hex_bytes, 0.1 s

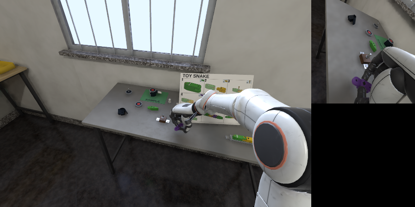R 132 634 567, 1 100 1, -60 0 80, 5, tips 25 46 154, 25 83 157, 9 63 90, -14 59 81, -31 59 73. Base. Camera 678, 0 63 78, 100 0 0

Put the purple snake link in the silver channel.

76576874A8188028A7FFF800800800800800800800800800800800800800800800800800800
